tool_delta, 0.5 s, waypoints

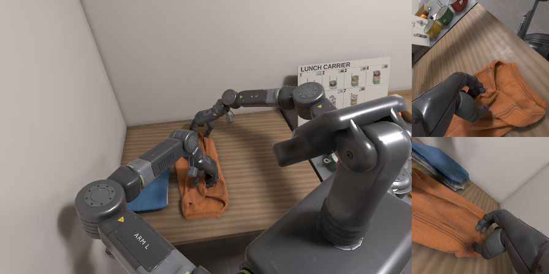R -54 735 779, -20 98 -1, -98 -20 -6, 27, tips 15 26 124, 24 68 125, 6 68 125, -10 40 65, -21 39 59. L -44 727 508, -28 96 -5, -94 -29 -17, 27, tips 15 -26 124, 25 -68 125, 6 -68 125, -10 -40 64, -21 -40 57. Base. Camera 764, -3 69 72, 100 4 0

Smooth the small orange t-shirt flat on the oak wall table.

R500510492498500502501t500498500i500501500m500500500r500500502l500500500 L500513496491500500501t500501500i499500500m500499500r500499501l500500502 B500500500
